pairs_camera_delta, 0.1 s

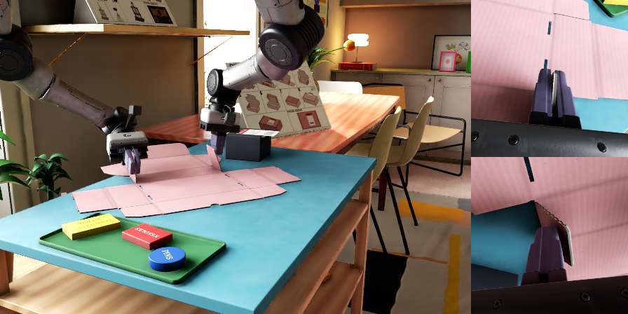R -50 -21 1225, -12 97 19, -90 -3 -44, 0. L -247 20 1122, 38 62 -68, -90 10 -41, 2. Base. Camera 341, 0 -97 -25

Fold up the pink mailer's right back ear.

R: position x=-21 y=+18 z=-6 rotation rx=-0.1 ry=+0.0 rz=+0.2 | L: position x=-1 y=+0 z=+0 rotation rx=+0.1 ry=+0.1 rz=+0.0 grip=-2
